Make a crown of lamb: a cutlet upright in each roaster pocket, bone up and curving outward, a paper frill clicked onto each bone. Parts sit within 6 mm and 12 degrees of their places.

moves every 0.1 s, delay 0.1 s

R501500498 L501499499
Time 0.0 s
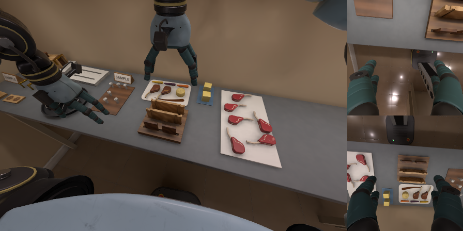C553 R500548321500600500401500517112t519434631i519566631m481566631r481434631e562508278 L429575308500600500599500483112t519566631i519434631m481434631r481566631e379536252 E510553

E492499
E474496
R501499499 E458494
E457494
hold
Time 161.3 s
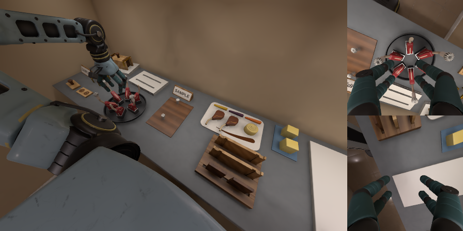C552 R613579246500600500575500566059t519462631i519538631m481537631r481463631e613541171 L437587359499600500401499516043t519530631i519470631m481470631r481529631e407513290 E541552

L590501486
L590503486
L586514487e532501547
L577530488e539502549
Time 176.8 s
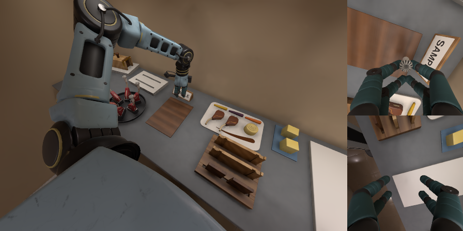C552 R612578245500600500575500566059t519462631i519538631m481537631r481463631e612541171 L510608375500600501527499596009t519514631i519489631m481496631r481508631e453522334 E541552

L434440472499509501500e424499471
L427461469499511501500e423514469
L428479469499511501500e428526468
L431492469499511502500e440519462
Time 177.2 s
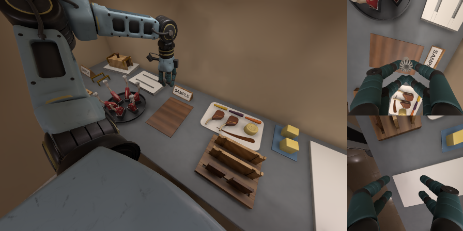C552 R612578246500600500575500566059t519462631i519538631m481537631r481463631e613541171 L492586368501600501536499593009t519514631i519489631m481496631r481508631e428520324 E541552

L434497469499511502500e452504453
L432499468499511502500e460490442
L426499466499511502500e466484431
L421499465499511501500
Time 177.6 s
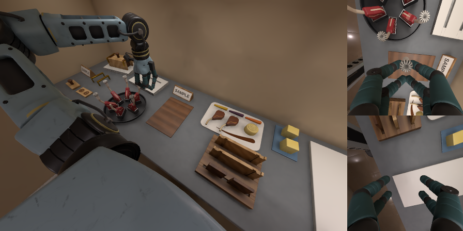C552 R613578246500600500575500566059t519462631i519538631m481537631r481463631e613541171 L469584358501600501547499588009t519514631i519489631m481496631r481508631e410523309 E541552

L419498464499511501500e475495423
L424498467499510501500e476512431
L435500471499509501500e479525444
L453504478499507501500e483529460
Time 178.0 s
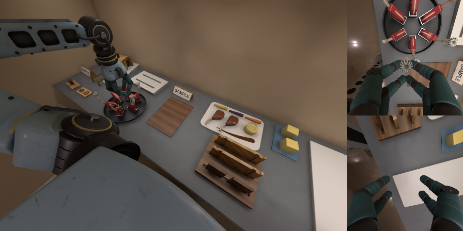C552 R613578246500600500575500566059t519462631i519538631m481537631r481463631e613541171 L444584347501600501558499581009t519514631i519489631m481496631r481508631e400521283 E541552

L472508485499505501500e489524478
L488510491e494515490
L496510495e497507496
L500508497t500496499i500505498m500507497r500493497
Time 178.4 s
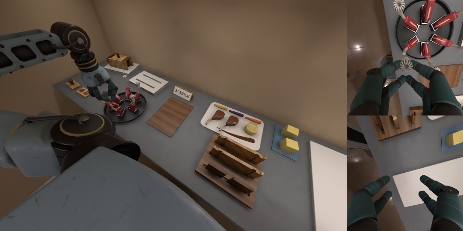C552 R613578246500600500575500566059t519462631i519538631m481537631r481463631e613541171 L432586341501600500563499577009t519514631i519489631m481496631r481508631e396529273 E541552

Lt500498499i500503499m500505498r500496498
hold
Lr500495498
hold
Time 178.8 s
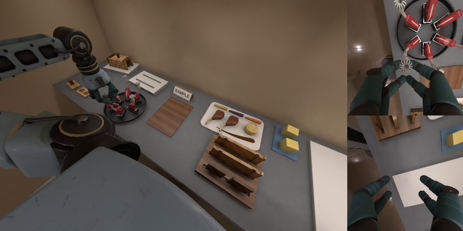C552 R613578246500600500575500566059t519462631i519538631m481537631r481463631e613541171 L432588340500600500563500577011t519515631i519488631m481496631r481509631e396530273 E541552

hold
L498505500
L496510501
L496514501
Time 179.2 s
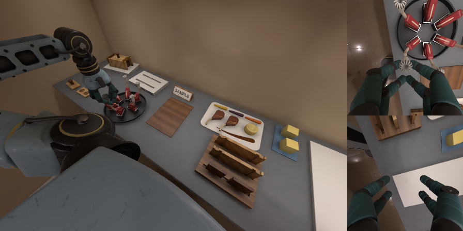C552 R613578246500600500575500566059t519462631i519538631m481537631r481463631e613541171 L431589340500600500563500577011t519515631i519488631m481496631r481509631e396530273 E541552

L498514501
L499513500
L500510499
L499508499
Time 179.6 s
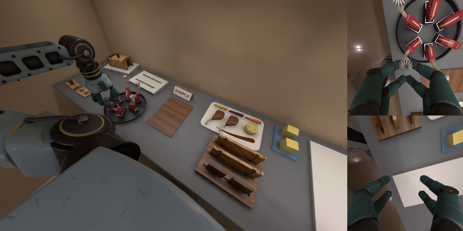C552 R613578246500600500575500566059t519462631i519538631m481537631r481463631e613541171 L431593341501600500563500577011t519515631i519488631m481496631r481509631e396530273 E541552

L499505499
L500504499
L500504499
hold
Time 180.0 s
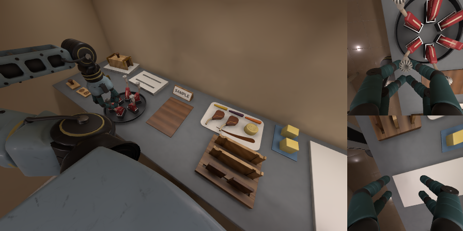C552 R613578246500600500575500566059t519462631i519538631m481537631r481463631e613541171 L431595341500600500563500577011t519515631i519488631m481496631r481509631e396530274 E541552

hold
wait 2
L500503499t500497499i500505498m500506497r500494497
L500506499t500496499i500506498r500493497
L500509499m500507497
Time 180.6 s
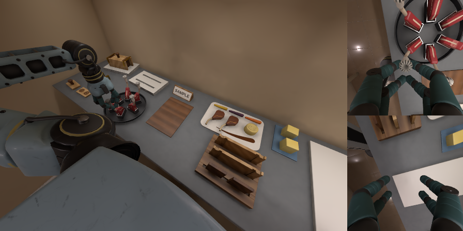C552 R613578246500600500575500566059t519462631i519538631m481537631r481463631e613541171 L431596341500600500563500577011t519515631i519488631m481496631r481508631e396530274 E541552

L499510499
L499510499
L499508499
L500505499
